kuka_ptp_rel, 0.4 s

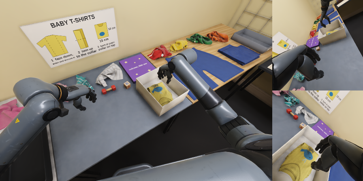R joints 17 39 -13 101 42 -77 1, 585 -294 175, -13 -6 -99, 92 37 -14, 42, tips 17 18 124, 26 76 125, 6 76 125, -15 76 121. L joints 5 51 -19 142 48 -76 12, 438 145 262, 0 -1 -100, -74 67 0, 36, tips 16 -20 124, 26 -72 125, 6 -73 125, -15 -73 121. Torso joints 756. Base. Head -11 53. Camera 122 -16 723, 60 -12 -79, -20 -98 0

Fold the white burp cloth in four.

R: PTP_REL {A1 -0.12, A2 -0.02, A3 0.04, A4 0.36, A5 0.08, A6 -0.01, A7 -0.03}
R: GRIP(41.4)
L: PTP_REL {A1 -0.37, A2 0.13, A3 0.20, A4 0.35, A5 -0.07, A6 0.04, A7 -0.01}
L: GRIP(35.9)
SET_base({forward 19.1, left 1.4, turn_left 8.95})
